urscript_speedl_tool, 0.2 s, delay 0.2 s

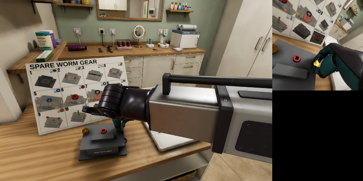R -46 390 388, 0 100 0, 15 0 99, 16, tips 13 31 121, 23 63 123, 7 61 122, -8 29 64, -17 31 57. Base. Camera 1297, 2 50 87, 100 -4 0

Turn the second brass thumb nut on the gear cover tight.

speedl(in_tool([-0.002, 0.003, 0.000, 0.00, 0.00, 0.51]), a=5)
rq_move(251)
set_thumb([0.000, 0.000, 0.000])
set_index([0.000, 0.000, 0.000])
set_middle([0.000, 0.000, 0.000])
set_ring([0.000, 0.000, 0.000])
set_little([0.000, 0.000, 0.000])
set_base([0.000, 0.000, 0.00])
